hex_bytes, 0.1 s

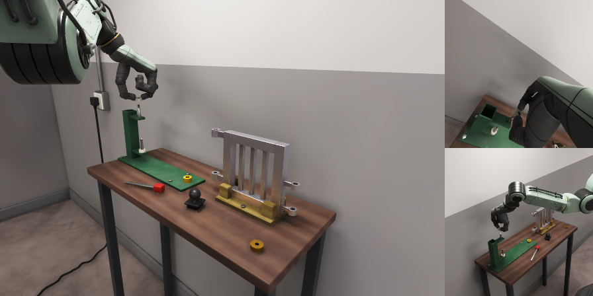R -251 122 815, -2 100 2, 78 0 62, 6, tips 23 37 128, 24 72 130, 8 53 78, -14 51 69. Camera 1043, 0 31 95, 100 -2 0

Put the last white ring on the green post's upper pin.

8018028077FF80080DFFF800800800800800800800800800800800800
